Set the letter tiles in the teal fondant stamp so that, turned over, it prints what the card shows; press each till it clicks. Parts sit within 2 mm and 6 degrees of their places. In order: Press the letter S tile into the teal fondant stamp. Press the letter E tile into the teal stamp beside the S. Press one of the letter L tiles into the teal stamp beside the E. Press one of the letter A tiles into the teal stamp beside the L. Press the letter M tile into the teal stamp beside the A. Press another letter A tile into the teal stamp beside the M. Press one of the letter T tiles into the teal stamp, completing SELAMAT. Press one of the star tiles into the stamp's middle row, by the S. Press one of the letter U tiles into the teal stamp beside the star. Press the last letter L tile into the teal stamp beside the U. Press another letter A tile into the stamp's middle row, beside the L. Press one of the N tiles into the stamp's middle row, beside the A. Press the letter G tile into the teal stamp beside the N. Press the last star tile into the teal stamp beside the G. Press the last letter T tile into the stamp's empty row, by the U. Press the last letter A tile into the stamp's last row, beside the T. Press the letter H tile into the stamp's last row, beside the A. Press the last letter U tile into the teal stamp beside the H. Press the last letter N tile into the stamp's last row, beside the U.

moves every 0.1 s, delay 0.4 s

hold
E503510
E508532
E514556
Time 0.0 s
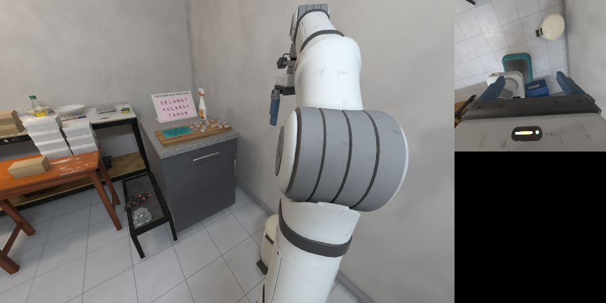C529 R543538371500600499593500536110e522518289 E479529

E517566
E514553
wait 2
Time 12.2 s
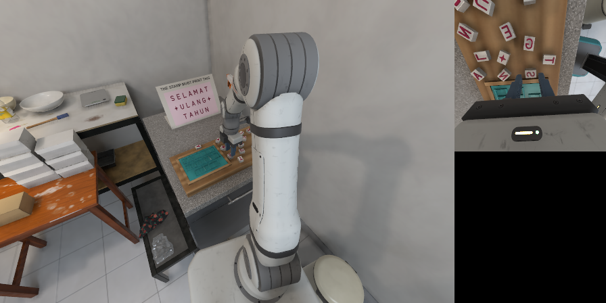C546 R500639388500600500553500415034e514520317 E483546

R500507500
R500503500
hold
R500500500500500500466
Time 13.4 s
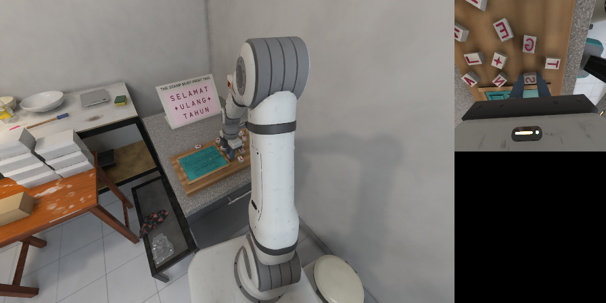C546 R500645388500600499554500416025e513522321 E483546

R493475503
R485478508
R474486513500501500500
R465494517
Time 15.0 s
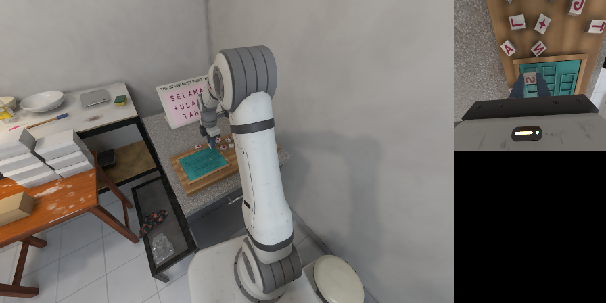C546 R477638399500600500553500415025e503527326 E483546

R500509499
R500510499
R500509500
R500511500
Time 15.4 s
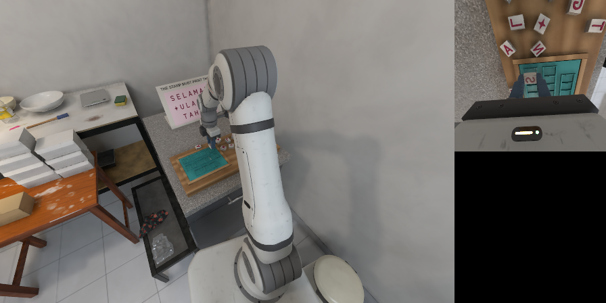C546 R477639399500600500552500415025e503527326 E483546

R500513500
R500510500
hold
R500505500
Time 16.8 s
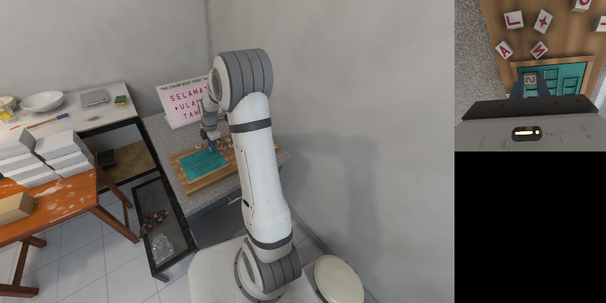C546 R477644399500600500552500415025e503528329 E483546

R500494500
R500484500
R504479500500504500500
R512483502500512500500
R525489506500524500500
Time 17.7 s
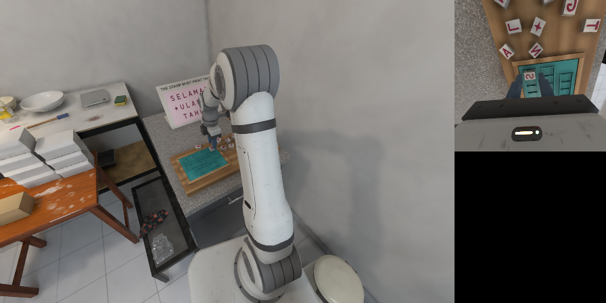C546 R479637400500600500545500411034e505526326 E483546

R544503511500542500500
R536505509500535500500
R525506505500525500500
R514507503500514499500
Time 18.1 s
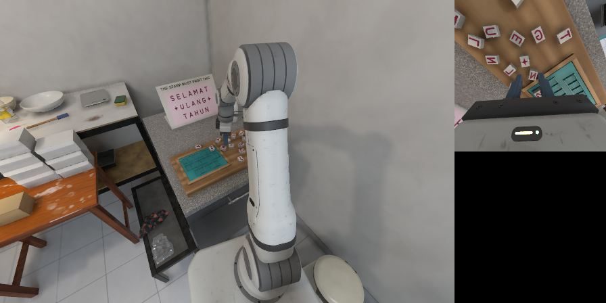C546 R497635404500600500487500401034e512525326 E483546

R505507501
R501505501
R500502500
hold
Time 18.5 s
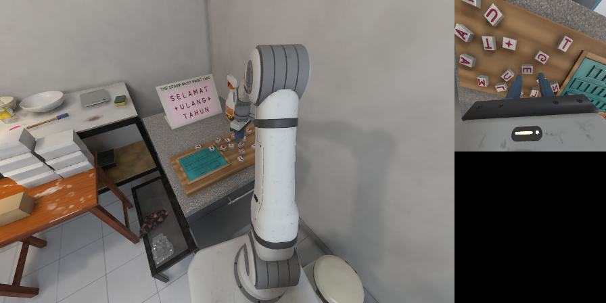C546 R513637407499600499439499421034e518527329 E483546

hold
R500506499500501500500
R500512499501502500500
R500514500
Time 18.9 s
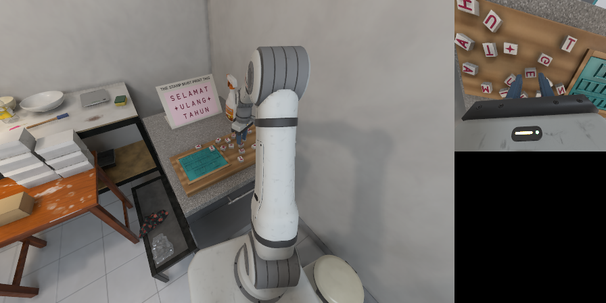C546 R514639408500600500436500424034e519527330 E483546

R500511500
R500507500
R500503500500500500466
hold
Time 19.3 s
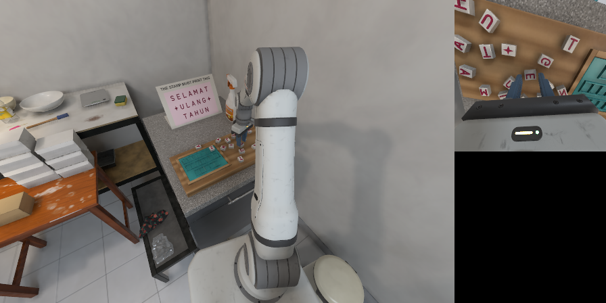C546 R514643407500600500434500425034e518528331 E483546

hold
hold
hold
hold
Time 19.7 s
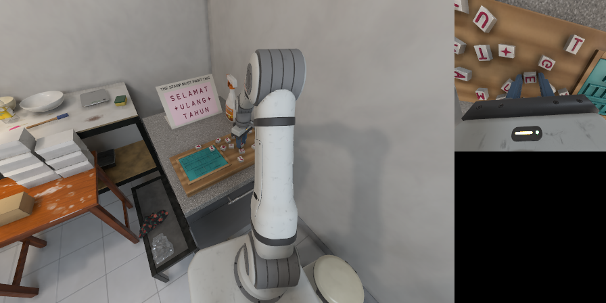C546 R514645408500600500434500425031e518529333 E483546

R500498500
R500489500
R499480499500499500500
R491475496500492500500
R480477494499483500500
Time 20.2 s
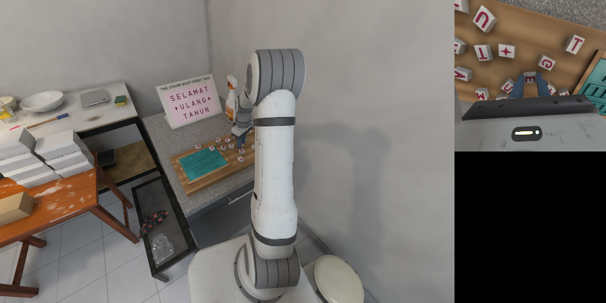C546 R514645408500600500434500425025e518529333 E483546

R464484490500470500500
R453493487500459500500
R447497485500455500500
R447500485499455500500
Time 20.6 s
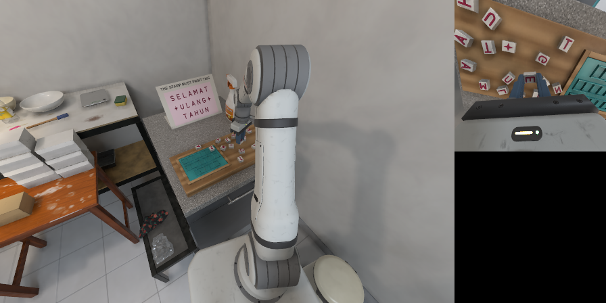C546 R511637407500600500441500419025e518527329 E483546

R449503486499456500500
R453505487500459501500
R465507490500469501500
R478508494500481501500
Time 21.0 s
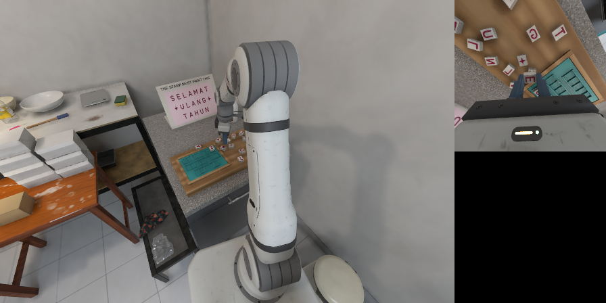C546 R491634401500600500497500400025e511524324 E483546

R490508498500491500500
R497507499
hold
hold
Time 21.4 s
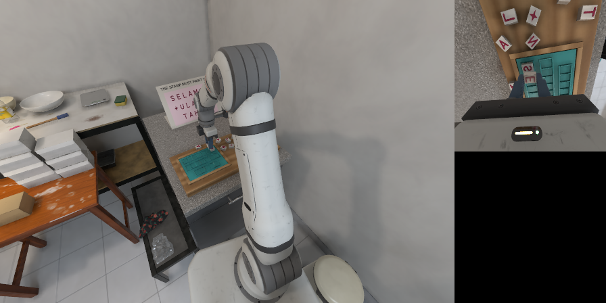C546 R474636396500600500548500412025e503525324 E483546

hold
R500506500500500501500
R500512500
R500512500
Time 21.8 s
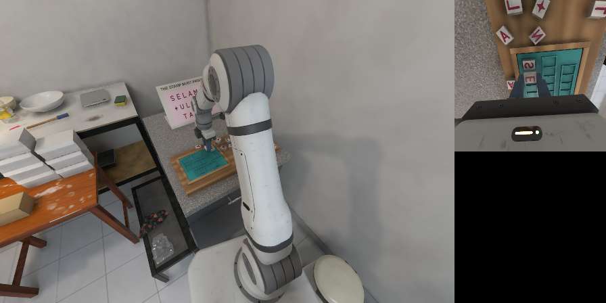C546 R472639396500600500552500415025e501526325 E483546

R500509500
R500510500
R500513500
R500513500
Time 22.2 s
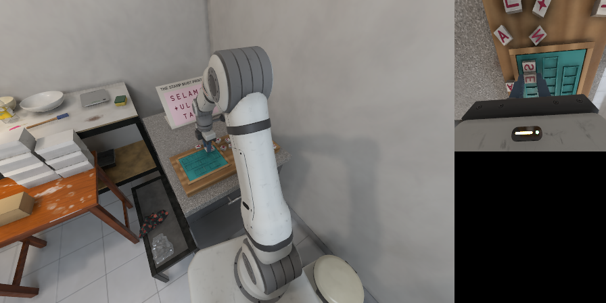C546 R472642396499600500552500415025e501527326 E483546

hold
R500508500
R500504500
R500503500
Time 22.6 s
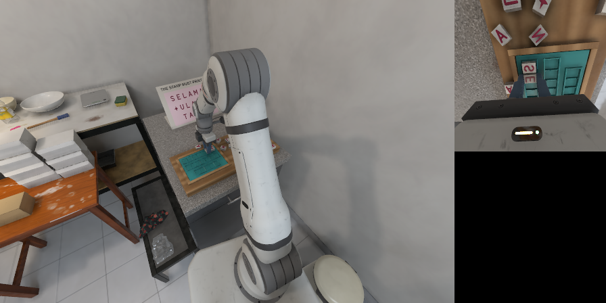C546 R471644397499600500552501415025e500528328 E483546

hold
hold
R500508500
R500512500
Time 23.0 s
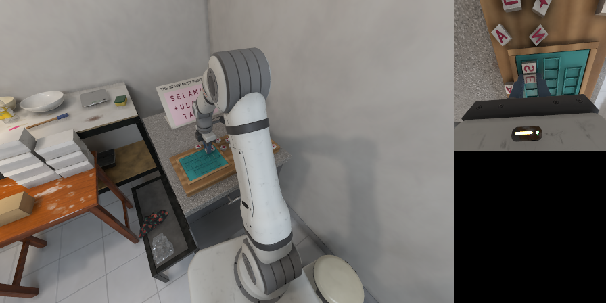C546 R472643396499600500552500415025e501528327 E483546

R500513500
R500512500
R500508500
R500503499
hold
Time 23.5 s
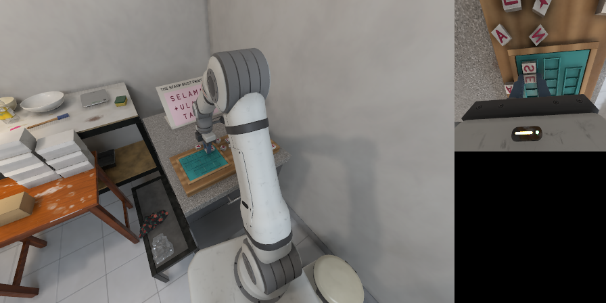C546 R471644397499600500552501415025e500528328 E483546

R500502499
hold
hold
R500502500500500500510
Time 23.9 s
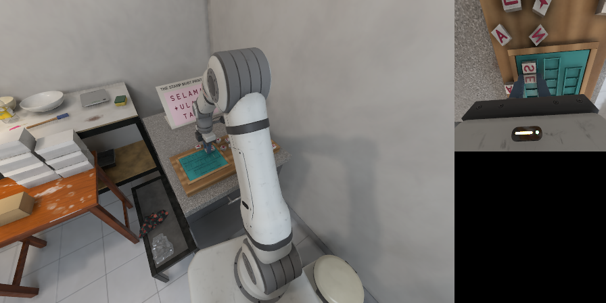C546 R472643396499600500552500415025e501528327 E483546

R500502500500500500509
hold
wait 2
R500500499
R500494500
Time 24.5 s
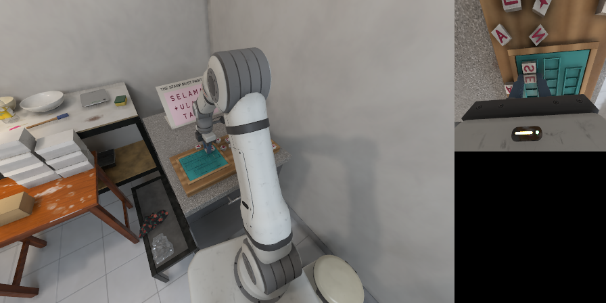C546 R472644396499600500552500415031e501528327 E483546

R500484500
R504479503500503500500
R512483509500508500500
R523489518500515500500
R535492527500524500500
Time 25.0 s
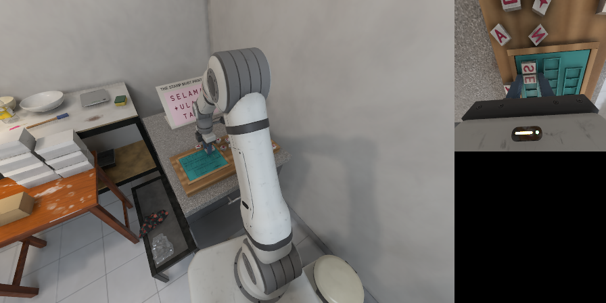C546 R472643396499600500552500415034e501528326 E483546

R542495533499529500500
R544497535499530500500
R543499535500530499500
R543500534501530499500
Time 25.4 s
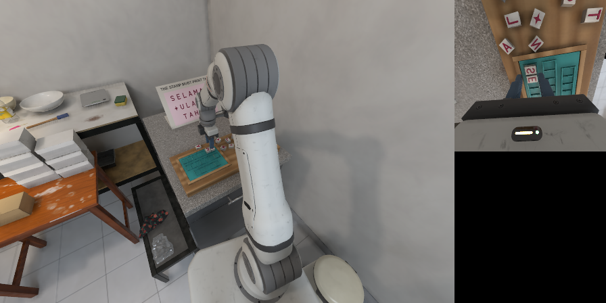C546 R477636400499600500541501409034e504526325 E483546

R543503533501529500500
R541505533500528500500
R534506527500524500500
R523507519501516499500
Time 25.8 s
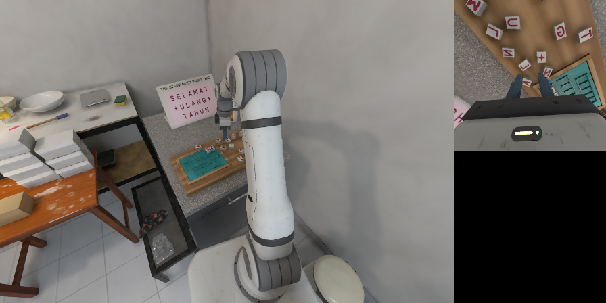C546 R495635414499600499498499400034e511530334 E483546

R513507510501509499500
R505507504
R501505501
hold
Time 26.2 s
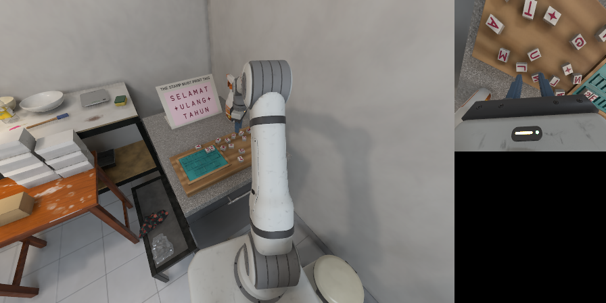C546 R512637428499600499458499409034e518537343 E483546

R499500499
hold
hold
R500506500
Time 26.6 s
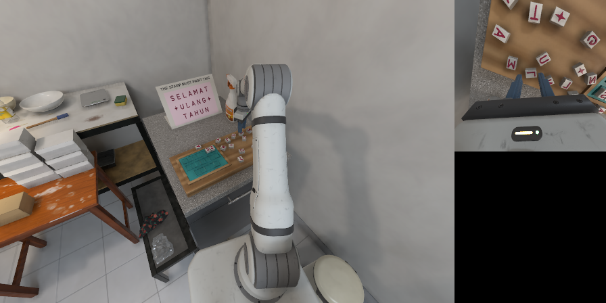C546 R516639431500600500451500413034e519540346 E483546

R500512499
R500514499
R500511499
R500506500
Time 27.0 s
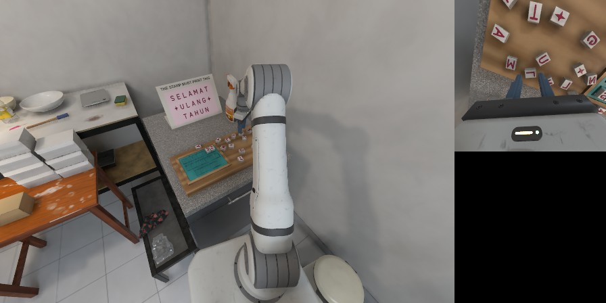C546 R516639431500600500451500413034e519540346 E483546

R500503500500500500466
hold
hold
hold
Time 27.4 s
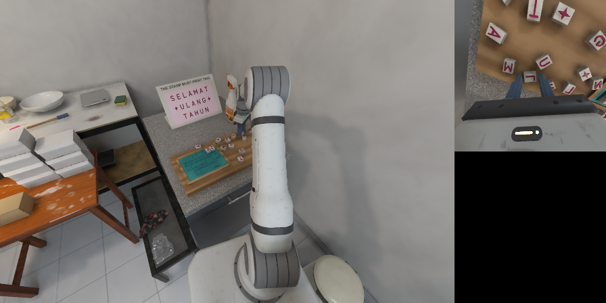C546 R516645430500600500451500413034e519541347 E483546

R500498500
R500489500
R498479498
R491475493500495500500
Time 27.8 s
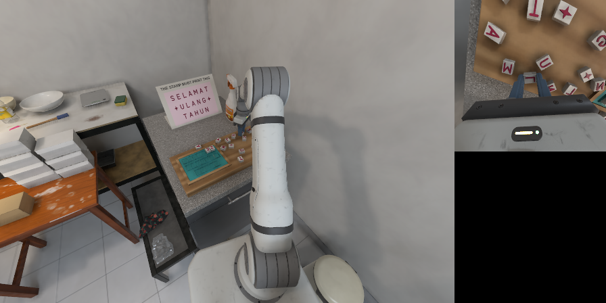C546 R516646430500600500451500413025e519542348 E483546

R482477485500488500500
R468484475500480500500
R457490467499474500500
R452495463499470500500
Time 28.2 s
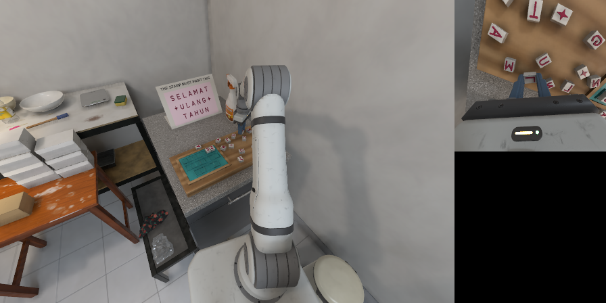C546 R515641430500600500451500413025e519540346 E483546

R452498462499470500500
R452500462500470501500
R452502463500470501500
R454504464500471500500
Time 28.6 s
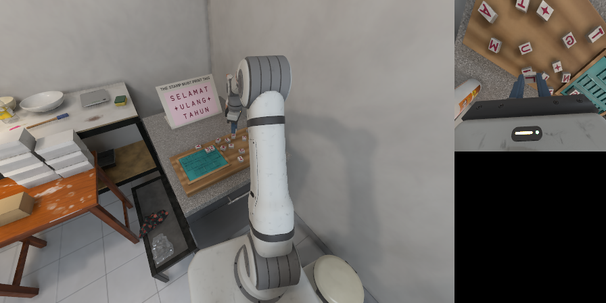C546 R503634421500600500477500403025e514532337 E483546

R458506467499473500500
R468508475499480500500
R480509485500487501500
R491509493500494501500
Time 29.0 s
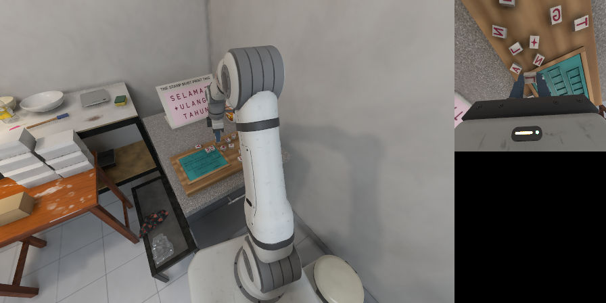C546 R482634404500600501522501402025e506527327 E483546

R498507498
R500504500
hold
hold
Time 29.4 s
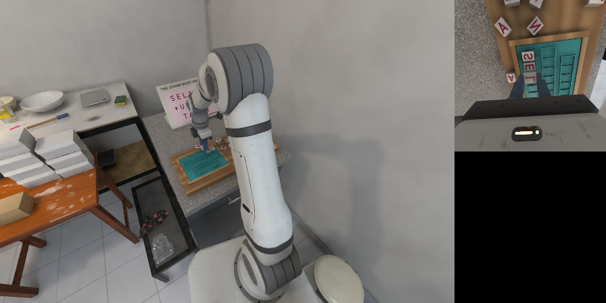C546 R468637393500600500551500414025e500525323 E483546

R500505500
R500510501
R500511500
R500509500
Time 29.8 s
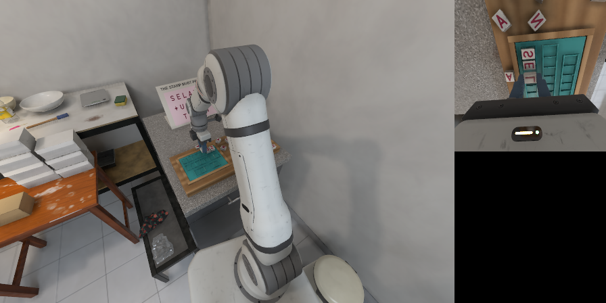C546 R467639393500600500552500415025e500526323 E483546

R500511500
R500513500
R500513500
hold
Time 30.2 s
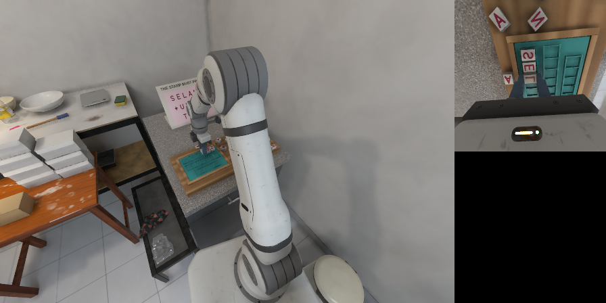C546 R467642393500600500552500415025e499527325 E483546

R500508500
R500504500
R500503500
hold
